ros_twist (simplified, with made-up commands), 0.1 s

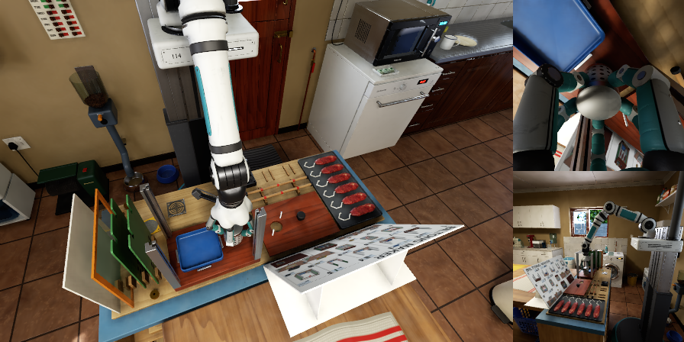R 614 -21 112, -1 -1 -100, 9 100 -1, 50, tips 0 -33 146, 31 -10 145, 20 27 146, -20 27 146, -31 -10 146. Base. Camera 940 -98 757, -60 25 -76, 35 94 4

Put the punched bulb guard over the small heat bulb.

twist: {linear: {x: -0.001, y: 0.000, z: -0.024}, angular: {x: 0.00, y: 0.00, z: 0.00}}
gripper: {position: 0.036}
thumb: {thumb_x: 0.000, thumb_y: 0.000, thumb_z: 0.000}
index: {index_x: 0.000, index_y: 0.000, index_z: 0.000}
middle: {middle_x: 0.000, middle_y: 0.000, middle_z: 0.000}
ring: {ring_x: 0.000, ring_y: 0.000, ring_z: 0.000}
little: {little_x: 0.000, little_y: 0.000, little_z: 0.000}
cmd_vel: {linear: {x: 0.000, y: 0.000}, angular: {z: 0.00}}
